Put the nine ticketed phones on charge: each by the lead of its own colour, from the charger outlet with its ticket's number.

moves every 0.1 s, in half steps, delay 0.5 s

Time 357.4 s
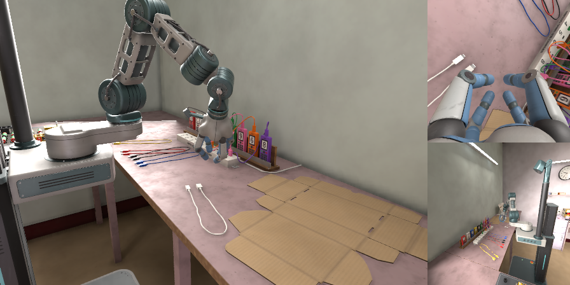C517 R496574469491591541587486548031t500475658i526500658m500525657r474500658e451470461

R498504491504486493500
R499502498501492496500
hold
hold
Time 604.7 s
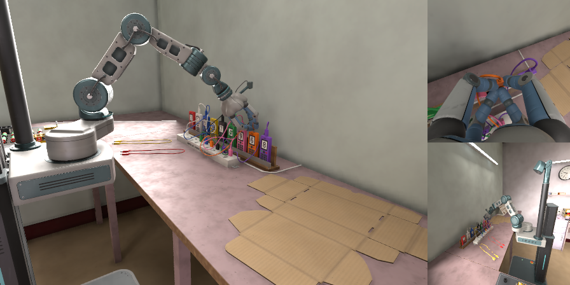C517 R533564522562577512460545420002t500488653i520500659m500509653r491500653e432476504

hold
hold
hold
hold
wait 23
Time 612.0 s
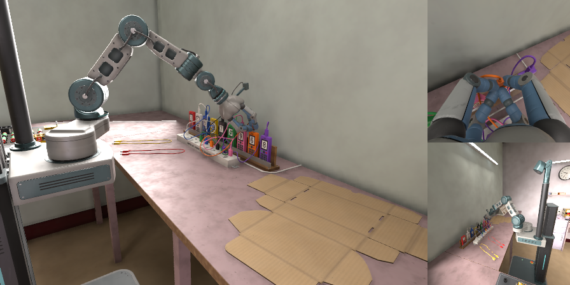C517 R533564523570570511459552426000t500489653i521500659m500508653r490500653e429477505

R498508499
R499510498
R501510498t500511494i466500479m500482488r519500487
R502512501t500515491i461500473m500478483r524500483
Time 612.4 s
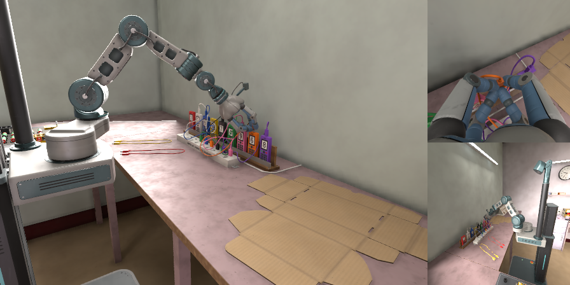C517 R533564523570570510458552426000t500489653i521500659m500508653r490500653e429477505

R502512501t500518489i457500468m500473479r528500479
Rt500521486i453500462m500469474r532500474
Rt500523484i450500457m500466469r535500469
Rt500526480i447500450m500463463r538500463
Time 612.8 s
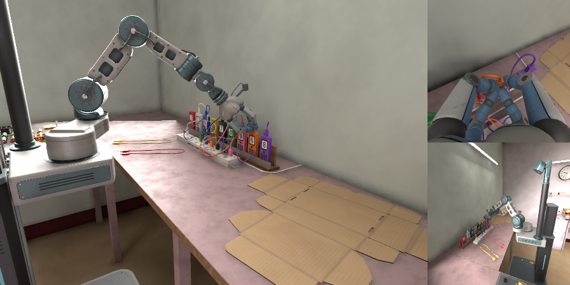C517 R533565522570570510458553426000t500489653i521500659m500508653r490500653e429478505

R502510499497500503500
R502508499493500508500t500525481m500463464r538500464
R504506501488500517500
R504504501484500526500
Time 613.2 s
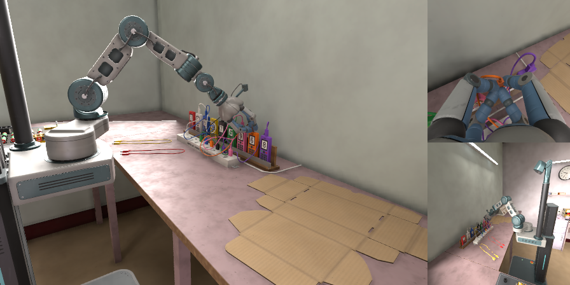C517 R533565523571570510459553426000t500490652i521500659m500508652r491500652e429478505

R504502501481500530500
R502502501483500528500
R500502500487500523500
R499504498492500514500
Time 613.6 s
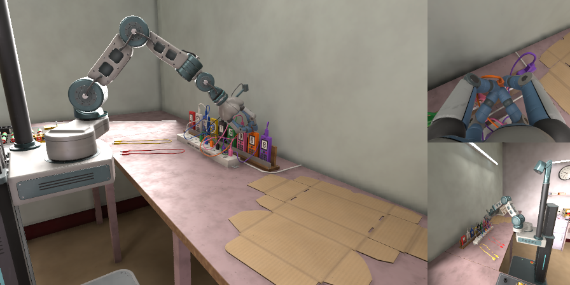C517 R533566522569572509457550425000t500491651i520500659m500507652r491500652e430478506

hold
hold
R501500498501500502500
R504496499505500506500
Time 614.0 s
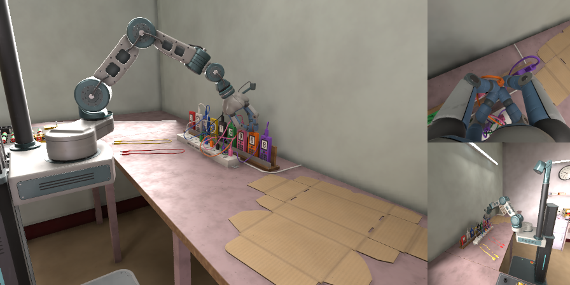C517 R534565523554584500450532420000t500491651i520500659m500507652r491500652e435479509

R506498500508500507500
R508502502511500505500t500521486i451500459m500468472r534500471
R504508501t500516490i457500467m500474479r528500478
R500512500i458500468m500475480r528500479
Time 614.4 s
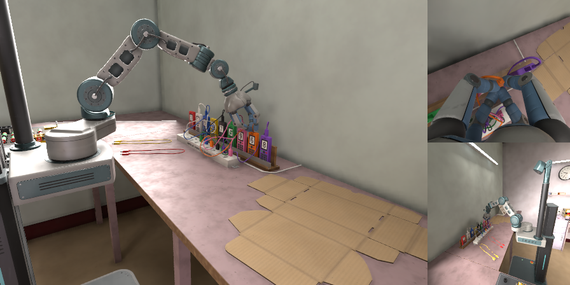C517 R533565522550587497448527419000t500491651i520500659m500507652r491500652e437480509

R498514499496500499500t500519488i453500463m500470475r532500474
R496514499492500498500t500522484i450500456m500467469r536500468
R494514498490500497500t500525481i447500450m500463464r539500463
R494514498492500498500
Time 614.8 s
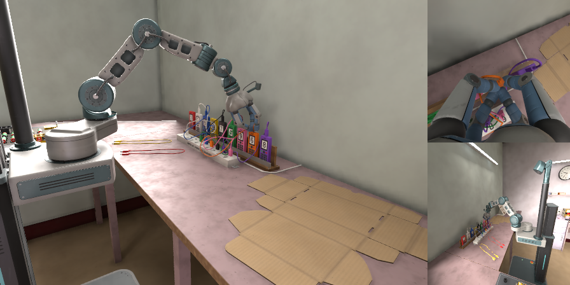C517 R534565523546589501447529420000t500491651i520500659m500507652r491500652e439480508

R494514498
R497514497498502501500
R497514497
hold
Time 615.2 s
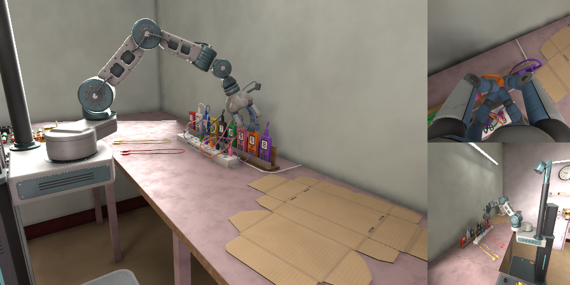C517 R534565523548588500448529420000t500490652i520500659m500507652r491500652e438480508

hold
R497506497
R499500498498500506500
R506496500496498513500
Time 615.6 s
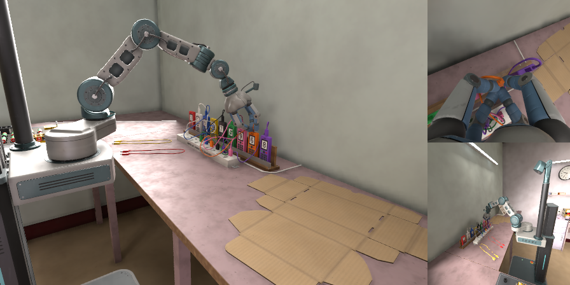C517 R534565523550586497448527419000t500491651i520500659m500507652r491500652e437480510

R514494502496498522500
R522494503493498529500t500521486i451500459m500468472r534500470
R524494503492500533500t500516490i457500467m500474479r529500478
R524498503490500533500t500519488i454500463m500471475r532500474
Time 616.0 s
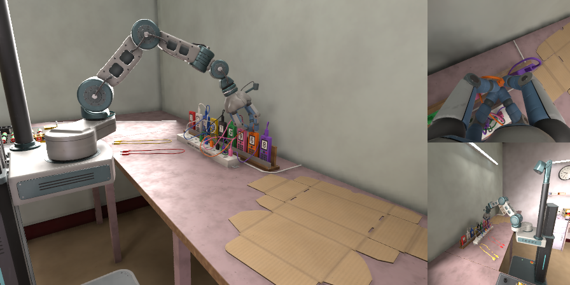C517 R534565523550586497448527419000t500491651i520500659m500507652r491500652e437480510

R520502504491498529500t500522484i450500456m500467469r536500468
R510506503496498520500t500525481i447500450m500464464r539500462
R502508501t500522485i450500457m500467470r536500468
R497504497t500518489i455500465m500472477r531500475
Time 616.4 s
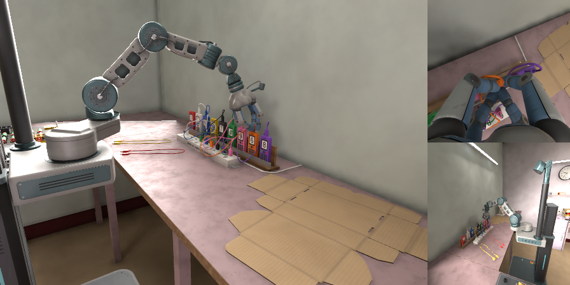C517 R536564523537593494446516418000t500491651i520500659m500507652r491500652e445483510

R493502496t500516490i458500468m500475480r528500478
R493502496t500516490
R491500495t500513493i462500474m500479485r524500483
R492500493t500516490i457500468m500475480r528500478
